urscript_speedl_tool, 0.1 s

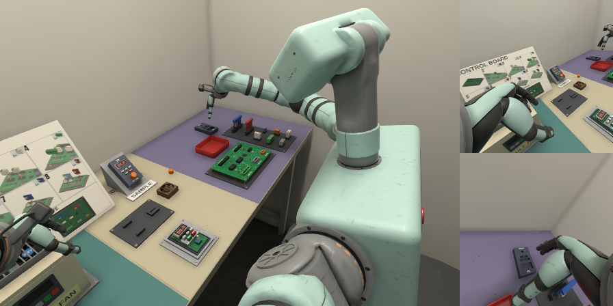R -96 430 992, -29 96 -2, -10 -1 99, 81, tips 13 -10 103, 18 89 104, 3 90 105. L -283 347 277, 35 85 39, 74 0 -67, 32, tips 13 -9 104, 13 -70 105, 5 -37 62. Base. Camera 564, -1 54 84, 100 2 0

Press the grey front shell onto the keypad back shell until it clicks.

speedl(in_tool([0.089, 0.018, 0.003, -0.17, 0.39, 0.44]), a=5) # right
rq_move(0) # right
set_thumb([0.000, 0.000, 0.000]) # right
set_index([0.000, 0.000, 0.000]) # right
set_middle([0.000, 0.000, 0.000]) # right
speedl(in_tool([0.000, 0.000, 0.000, 0.00, 0.00, 0.00]), a=5) # left
rq_move(155) # left
set_thumb([0.000, 0.000, 0.000]) # left
set_index([0.000, 0.000, 0.000]) # left
set_middle([0.000, 0.000, 0.000]) # left
set_base([0.000, 0.000, 0.00])
